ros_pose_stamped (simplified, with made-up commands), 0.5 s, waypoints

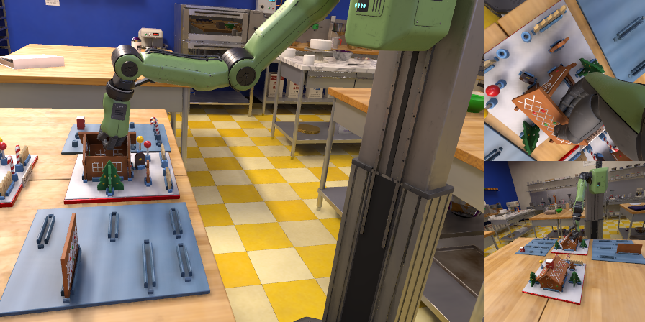R 587 -395 120, 14 -79 -60, 15 62 -77, 22, tips 15 28 124, 24 65 125, 7 65 126, -10 42 62. Base. Camera 842 644 471, -51 -78 -36, -85 52 8
pose: {position: {x: 0.5866, y: -0.3951, z: 0.1198}, orientation: {x: 0.038, y: 0.894, z: -0.436, w: 0.096}}
gripper: {position: 0.0221}
thumb: {thumb_x: 0.0153, thumb_y: 0.0279, thumb_z: 0.1243}
index: {index_x: 0.0240, index_y: 0.0647, index_z: 0.1254}
middle: {middle_x: 0.0066, middle_y: 0.0654, middle_z: 0.1256}
ring: {ring_x: -0.0098, ring_y: 0.0418, ring_z: 0.0620}
base: {forward: 0.0000, left: 0.0000, turn_left: 0.000}

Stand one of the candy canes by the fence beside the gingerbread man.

pose: {position: {x: 0.5817, y: -0.3768, z: 0.1451}, orientation: {x: 0.053, y: 0.896, z: -0.429, w: 0.095}}
gripper: {position: 0.0223}
index: {index_x: 0.0240, index_y: 0.0650, index_z: 0.1255}
middle: {middle_x: 0.0066, middle_y: 0.0657, middle_z: 0.1256}
ring: {ring_x: -0.0098, ring_y: 0.0403, ring_z: 0.0652}
base: {forward: 0.0000, left: 0.0000, turn_left: -0.001}
